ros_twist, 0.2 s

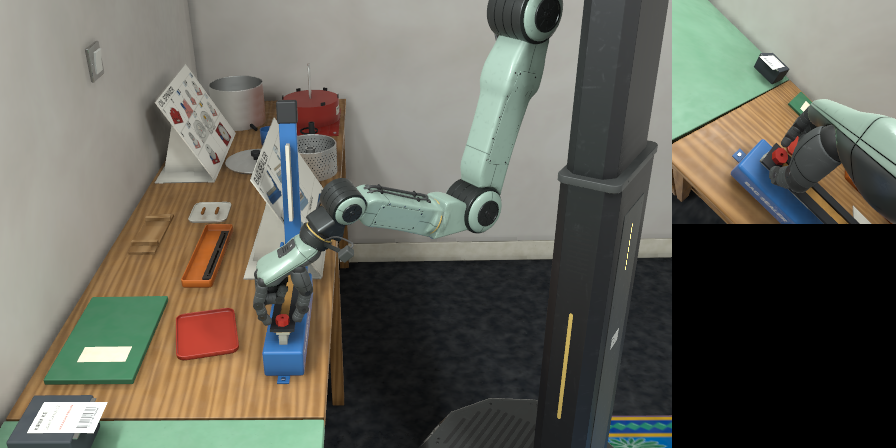R 328 523 116, 3 3 -100, 69 72 4, 23, tips 19 27 148, 20 85 150, 8 52 88, -13 48 79. Base. Camera -492 1414 941, 54 -71 -46, -81 -59 -4

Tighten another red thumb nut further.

twist: {linear: {x: -0.007, y: 0.000, z: 0.069}, angular: {x: 0.04, y: -0.02, z: 0.05}}
gripper: {position: 0.022}
thumb: {thumb_x: 0.000, thumb_y: 0.000, thumb_z: 0.000}
index: {index_x: 0.000, index_y: 0.000, index_z: 0.000}
middle: {middle_x: 0.000, middle_y: 0.000, middle_z: 0.000}
ring: {ring_x: 0.000, ring_y: 0.000, ring_z: 0.000}
cmd_vel: {linear: {x: 0.000, y: 0.000}, angular: {z: 0.00}}
